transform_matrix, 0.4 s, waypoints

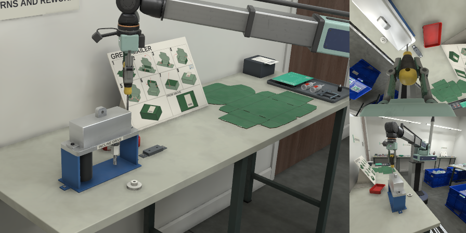R 616 -632 1072, 0 0 -100, -58 -81 0, 31. Camera 1678 520 1581, -69 -62 -38, -68 73 5
matrix: 0.811 -0.585 0.001 0.616 -0.585 -0.811 0.000 -0.632 0.001 0.000 -1.000 1.072; gripper: 0.031

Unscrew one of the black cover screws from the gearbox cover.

matrix: 0.980 -0.198 0.002 0.618 -0.198 -0.980 0.000 -0.632 0.002 0.000 -1.000 1.068; gripper: 0.027
